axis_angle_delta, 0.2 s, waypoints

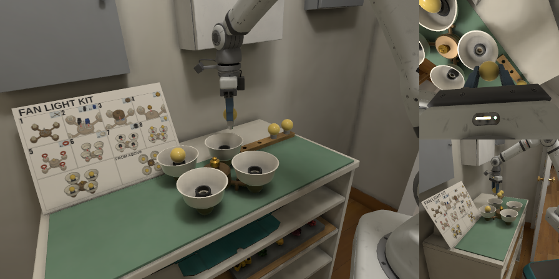R 543 -250 175, 1 0 -100, 42 -91 1, 43. Base. Camera 216 378 429, 49 -76 -43, -85 -52 -7

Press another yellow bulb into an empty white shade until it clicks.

position: 0.8 3.2 -2.5; rotation: 0.52 0.45 -0.73 0.7; gripper: 3.3
base: 0.0 0.0 0.0
